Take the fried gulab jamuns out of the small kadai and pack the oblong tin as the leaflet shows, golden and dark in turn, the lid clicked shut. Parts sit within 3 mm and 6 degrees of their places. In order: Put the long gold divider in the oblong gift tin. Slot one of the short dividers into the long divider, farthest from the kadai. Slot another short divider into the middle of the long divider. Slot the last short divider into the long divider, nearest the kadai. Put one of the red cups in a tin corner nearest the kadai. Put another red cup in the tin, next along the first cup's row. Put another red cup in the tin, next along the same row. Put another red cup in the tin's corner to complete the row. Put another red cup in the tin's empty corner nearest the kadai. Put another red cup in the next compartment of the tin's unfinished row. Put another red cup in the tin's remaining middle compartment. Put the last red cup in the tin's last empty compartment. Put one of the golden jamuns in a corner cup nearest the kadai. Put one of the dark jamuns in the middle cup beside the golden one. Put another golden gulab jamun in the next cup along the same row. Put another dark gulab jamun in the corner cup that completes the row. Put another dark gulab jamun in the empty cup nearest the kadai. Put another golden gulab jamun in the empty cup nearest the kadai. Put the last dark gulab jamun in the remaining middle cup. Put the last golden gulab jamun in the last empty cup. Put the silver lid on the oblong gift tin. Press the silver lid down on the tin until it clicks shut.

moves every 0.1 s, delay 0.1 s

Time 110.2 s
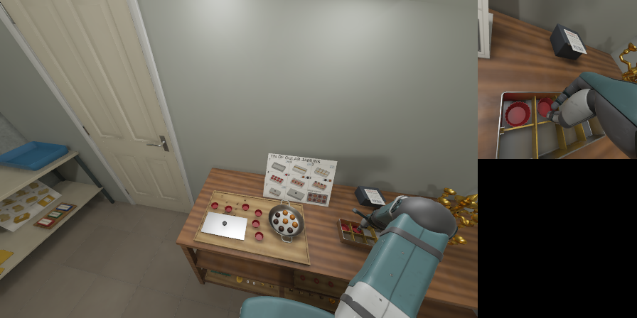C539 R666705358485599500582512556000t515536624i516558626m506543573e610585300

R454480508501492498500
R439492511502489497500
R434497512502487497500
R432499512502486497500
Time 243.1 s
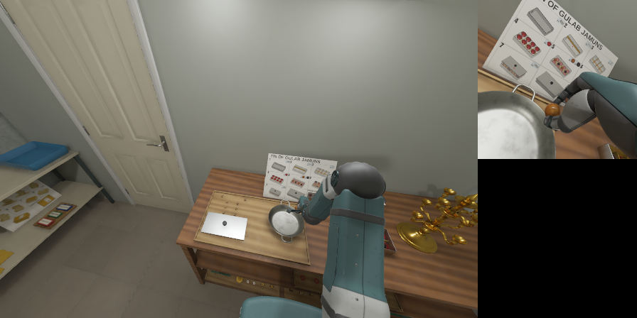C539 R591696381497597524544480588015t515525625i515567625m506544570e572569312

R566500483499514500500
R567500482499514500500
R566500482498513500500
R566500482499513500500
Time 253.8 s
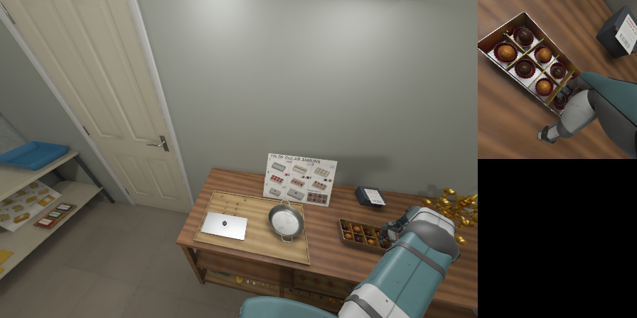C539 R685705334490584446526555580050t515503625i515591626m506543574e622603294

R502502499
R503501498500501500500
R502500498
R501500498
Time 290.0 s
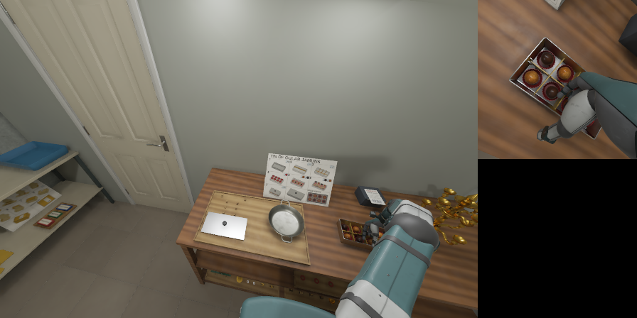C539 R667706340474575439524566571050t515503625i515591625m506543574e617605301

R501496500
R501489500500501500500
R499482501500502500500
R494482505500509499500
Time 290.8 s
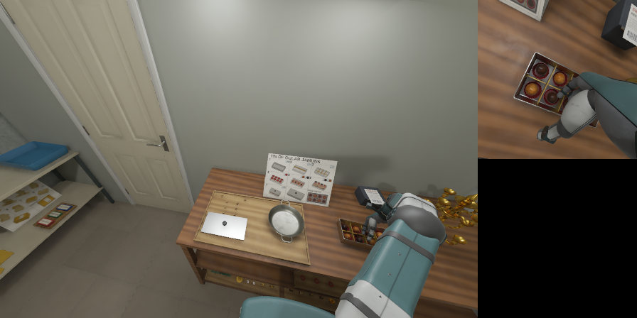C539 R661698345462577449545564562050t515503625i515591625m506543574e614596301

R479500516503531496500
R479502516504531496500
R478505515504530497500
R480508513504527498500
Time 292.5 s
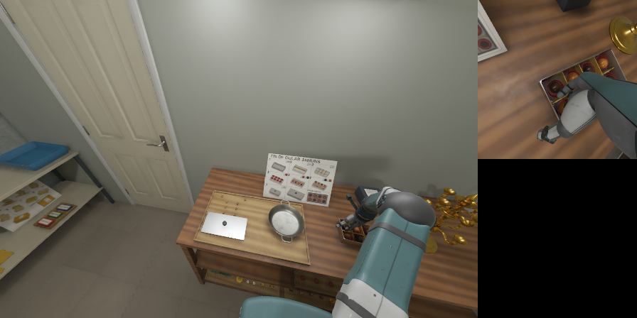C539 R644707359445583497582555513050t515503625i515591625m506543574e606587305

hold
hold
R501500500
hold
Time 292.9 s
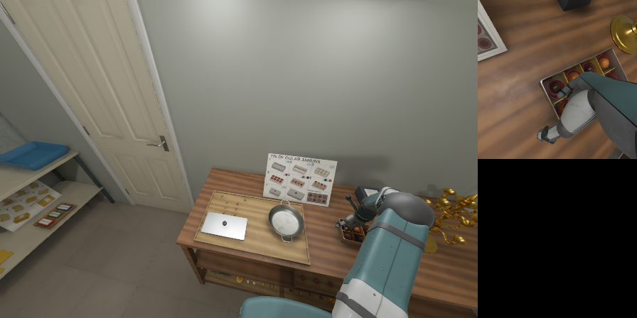C539 R644707359445583497582555513050t515503625i515591625m506543574e606588305

R500500500
hold
hold
R500500501
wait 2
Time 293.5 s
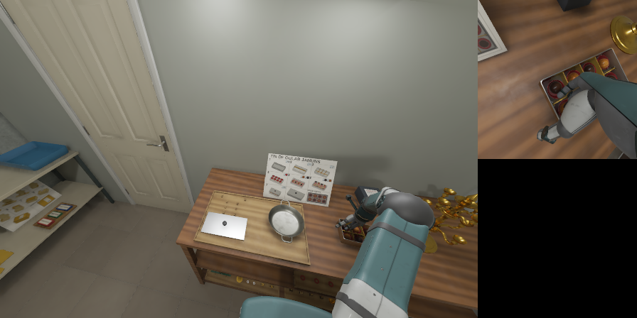C539 R645707360445583497582555513050t515503625i515591625m506543574e606588305

hold
hold
hold
hold
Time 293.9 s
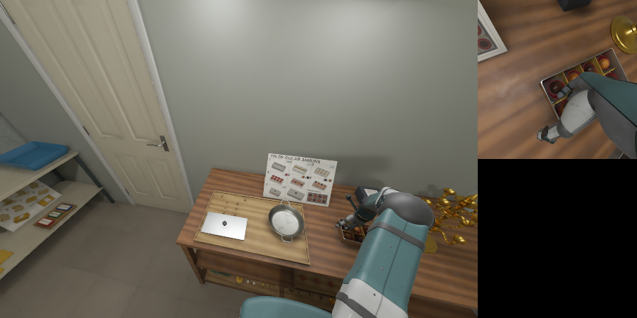C539 R645707360445583497582555513050t515503625i515591625m506543574e606588305

hold
R500500501
hold
hold
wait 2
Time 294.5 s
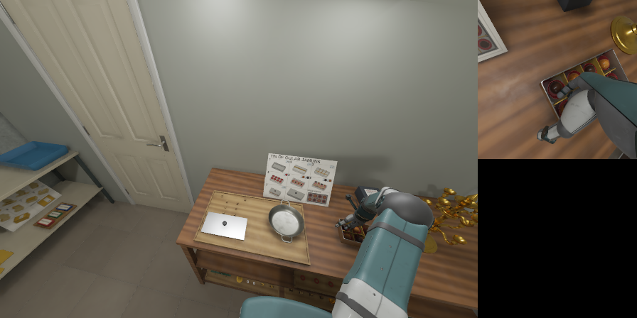C539 R645707360445583497582555513050t515503625i515591625m506543574e606588305

hold
R500498499
R500495499
R501488499
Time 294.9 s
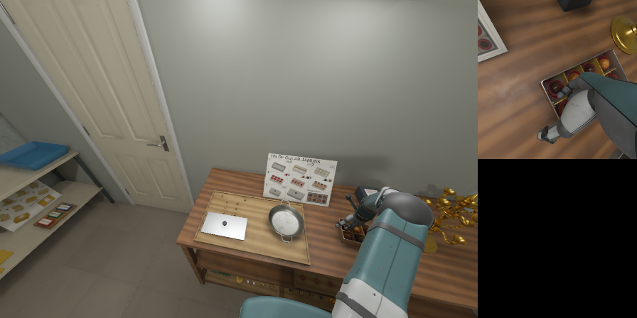C539 R644707360445583497582555513050t515503625i515591625m506543574e606588305

R502481497501502499500
R510480489502509499500
R519482481503517499500
R527486475504523499500
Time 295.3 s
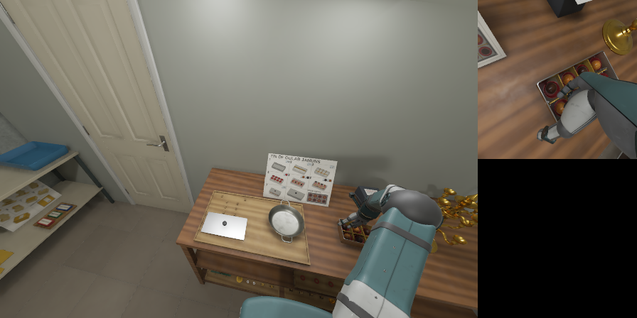C539 R646700358446584502584554510050t515503625i515591625m506543574e606582302

R529490472505525498500
R527492474504523498500
R522493479503519499500
R513497487502512500500
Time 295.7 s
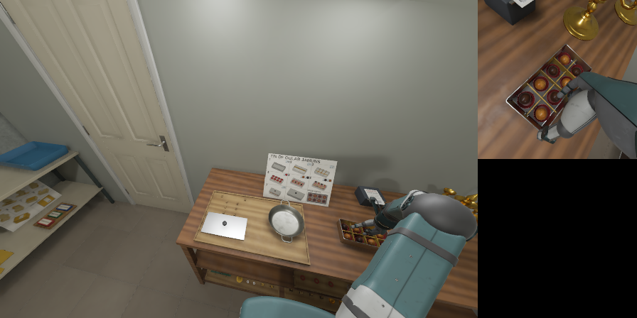C539 R658696348452584525584552485050t515503625i515591625m506543574e608577295

hold
hold
hold
R494503510502499498500
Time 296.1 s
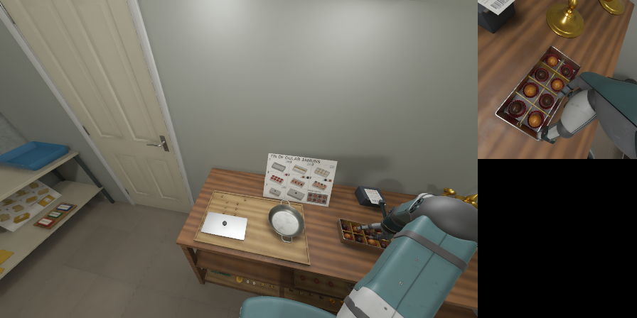C539 R661695345455584531582552476050t515503625i515591625m506543574e610576292

R487507522503499497500
R481509533505499496500
R478509539506499495500
R477511538507499496500
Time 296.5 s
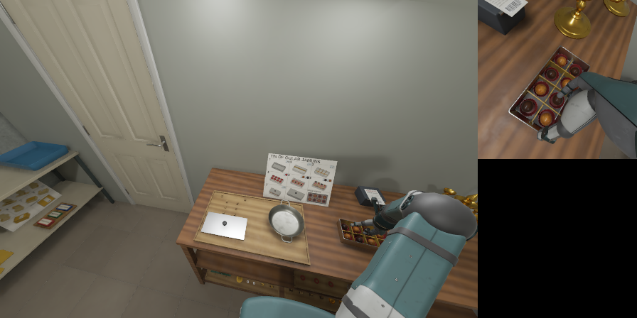C539 R657697353458584534584550480050t515503625i515591625m506543574e607577296

R478513535507499496500
R483513529506500497500
R488513521504500498500
R493508511
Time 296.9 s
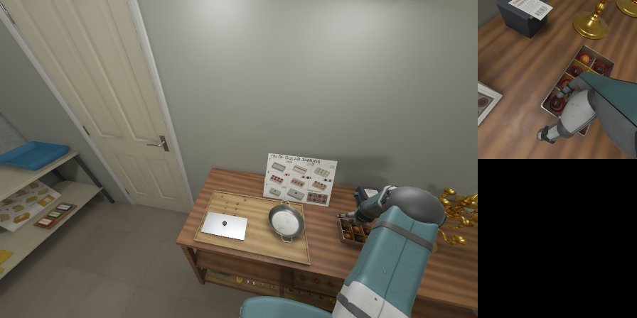C539 R648702368462583541587548485050t515503625i515591625m506543574e603581303

hold
hold
hold
R500503500
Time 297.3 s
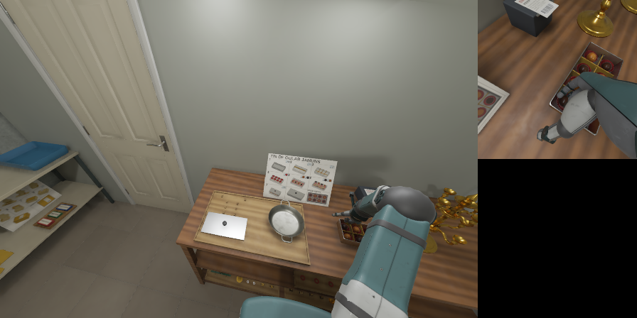C539 R647704371462582543587547486050t515503625i515591625m506543574e602582305

R500506500
R500508500
R500507500
R500504500
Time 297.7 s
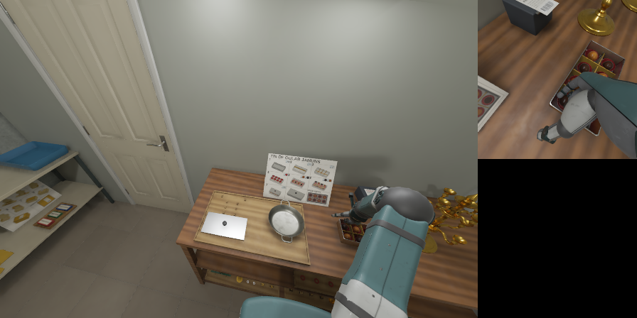C539 R647706371462582543587547486050t515503625i515591625m506543574e603584306

hold
R500501499
hold
hold
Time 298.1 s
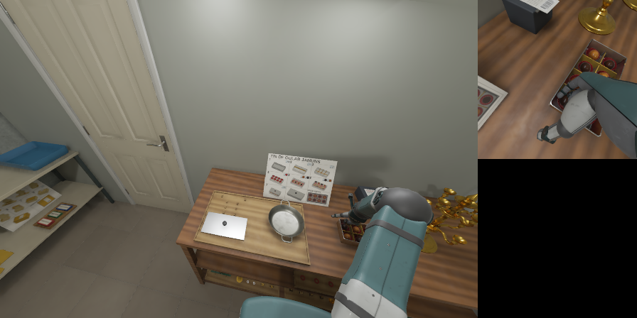C539 R647707371462582543587547486050t515503625i515591625m506543574e603585306

hold
hold
R500500499
hold
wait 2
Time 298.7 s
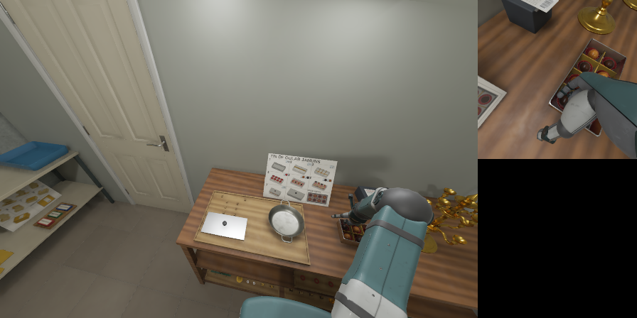C539 R647708371462582543587547486050t515503625i515591625m506543574e603585306

hold
hold
R500498501
R500495501
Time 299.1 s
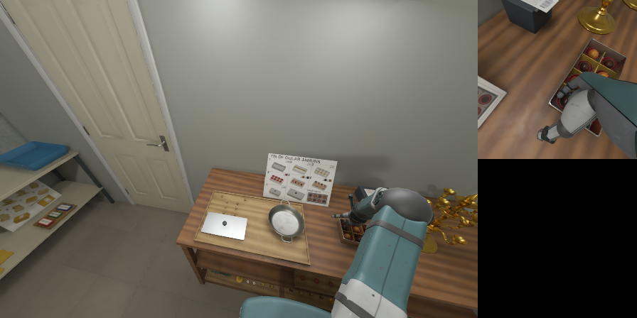C539 R647708371462582543587547486050t515503625i515591625m506543574e603585306

R500487500
R502481497
R510479485497500501500
R517483471494501503500
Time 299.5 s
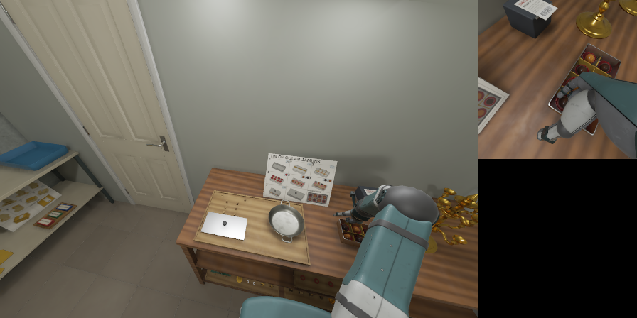C539 R648702370462582542587547486050t515503625i515591625m506543574e602581304

R524486460492501504500
R527488455492501505500
R526490458493501505500
R521492466494501504500
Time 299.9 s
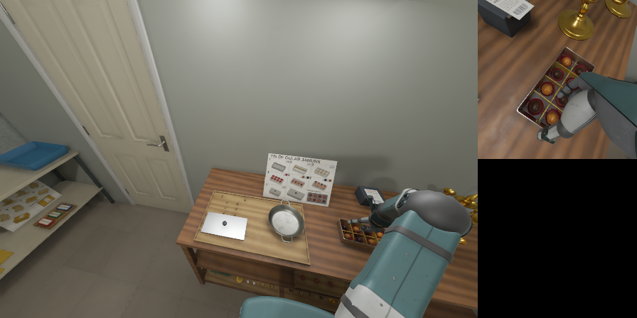C539 R657696353458584534584550479050t515503625i515591625m506543574e606576297

R512496480496500503500
hold
hold
hold
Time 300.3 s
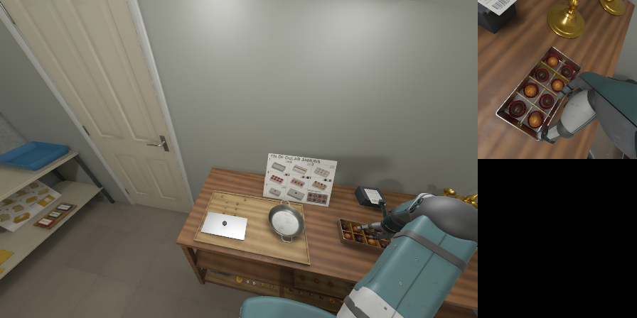C539 R661695346455584531582552477050t515503625i515591625m506543574e609576292

Ri500500501
Rt500499500i500502501
Rt500494500i500507500
Rt500489499i500511499
Rt500487498i500511498
Ri501507498
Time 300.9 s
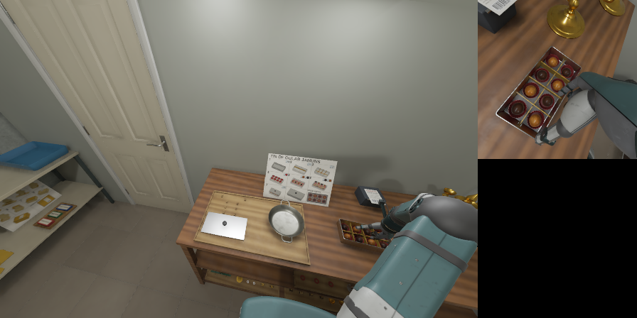C539 R661695346455584531582552477062t515495624i515601625m506543574e609576292

Ri501503499
hold
hold
R498500500t500502501i500498501
R486500502t500515501i499483499
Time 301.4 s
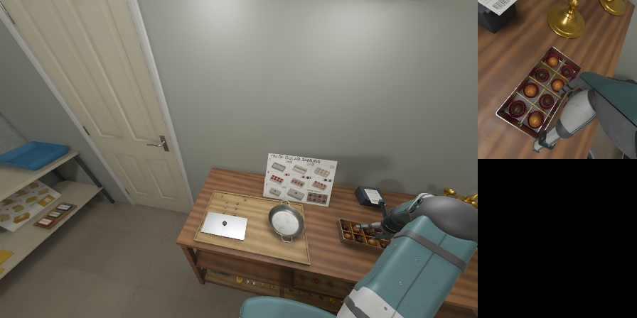C539 R661695346455584531582552477071t515488623i515606624m506543574e609576292

R472500504500499501500t500517499
R457500505500498501500i500486495
R447500507500496502500t500508493i501487483
R439500508499495502500t501510486i501488485
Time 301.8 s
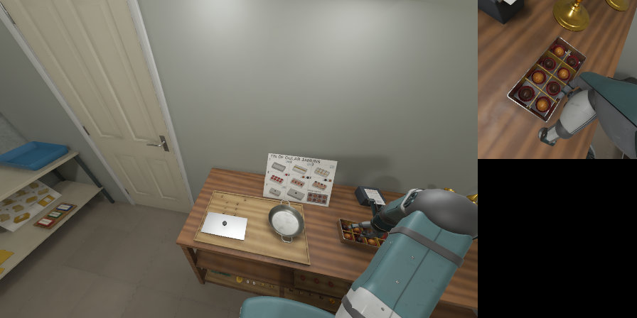C539 R648695347454583530582553479045t515505622i515587621m506543574e605572294

R435500509499495502500t501510485i501490489
R432500510499494502500t501511489i501491497
R431500510498493502500t501512495i501495500
R430500510498492502500i501495500
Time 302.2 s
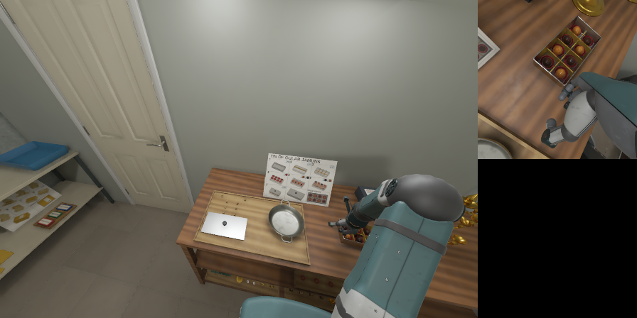C539 R620695351449582525582555485025t516518607i517572608m506543574e593565297

R430500510498491502500t500503499i500496500
R431500511498490502500
R431499511498490502500t500499500i500498500
R430500511498490501500t501502500
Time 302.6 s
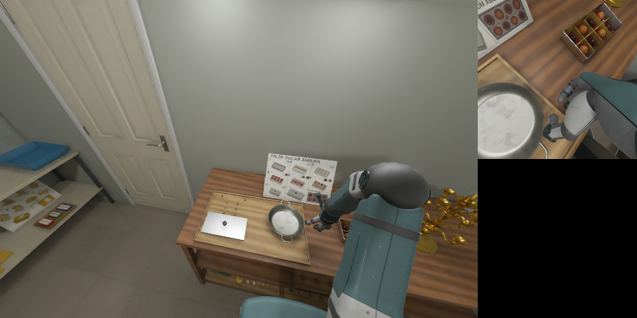C539 R591695354444581516582557495017t516523606i517567608m506543574e580561302

R430500511498489501500t501503500
R430500511498488501500t500501499i500497499
R430500511498488501500t500502500i500499500
R430500511498489501500i500498499
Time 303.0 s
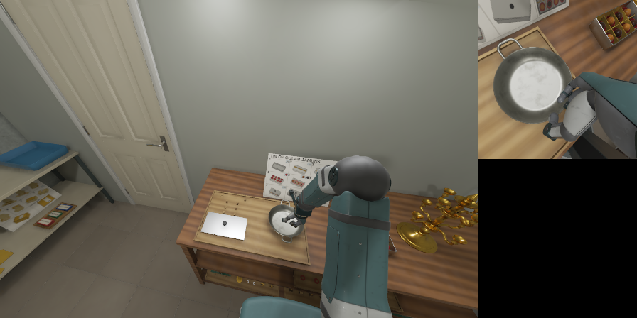C539 R562695358441581505581559506014t517525606i517566607m506543574e565559305

R430499511498489501500i500501501
R430500510498489500500i500501500
R430500511499489500500
R430500511499490500500
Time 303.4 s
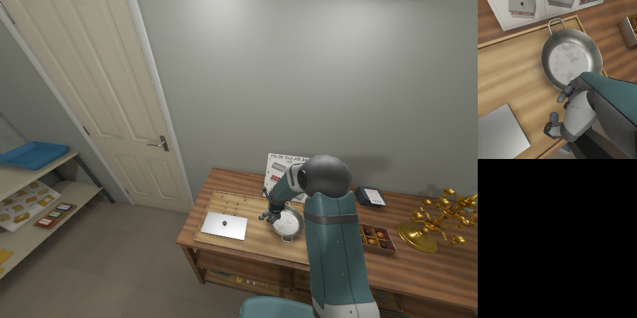C539 R533695361441580493578560517013t517527606i517566608m506543574e549561308

R430500511498491500500
R430500511498492500500
R432502510498492500500
R439507509499494500500
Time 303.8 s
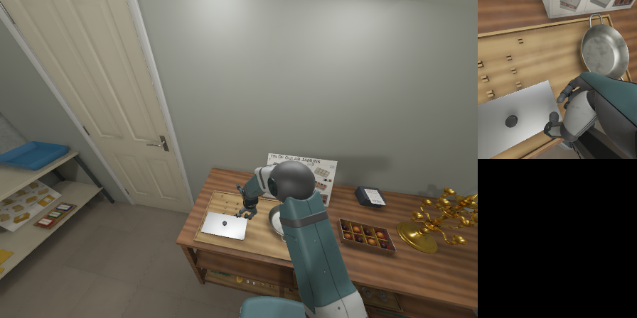C539 R504695365442580483576560526013t517527606i517567607m506543574e533566310

R448513508499495500500
R460516506499496500500
R471515504
R485509502
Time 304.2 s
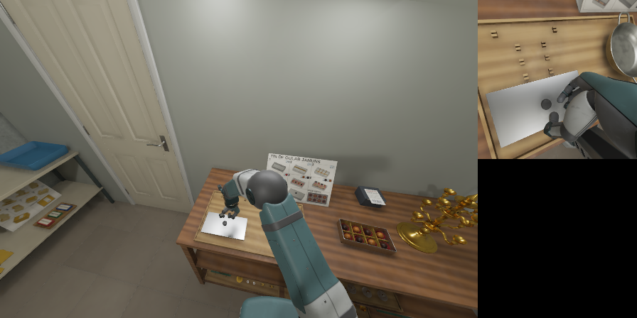C539 R484700367444580477574560530013t517527606i517567607m506543574e521576312

hold
hold
hold
hold
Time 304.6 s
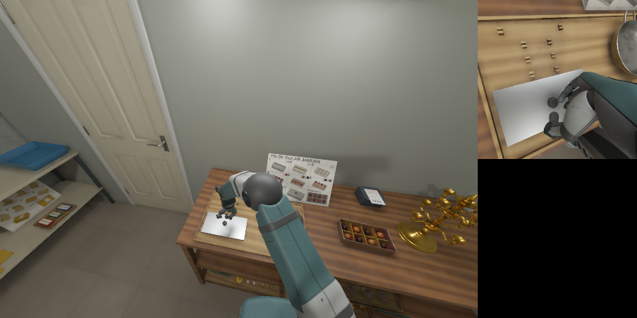C539 R481702368444580477574560530013t517527606i517567607m506543574e519579313

R500500500500499500500
Rt501503506m499498492
R500500500500500500500
Rt501503506m499498493
Rt500500504m500498496
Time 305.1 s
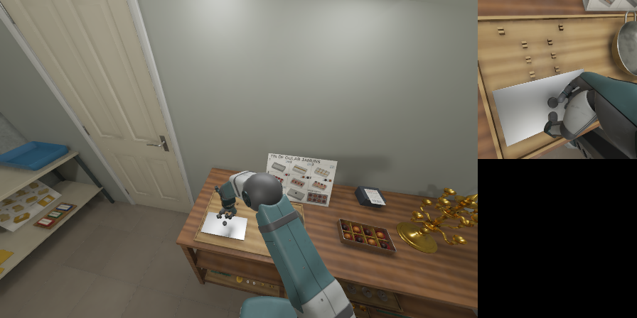C539 R481702368444580477574560530010t518529611i517567607m506542568e519579313

Rt499499504
Rt499498504
Rt499498503
Rt499498503
Rt500498503
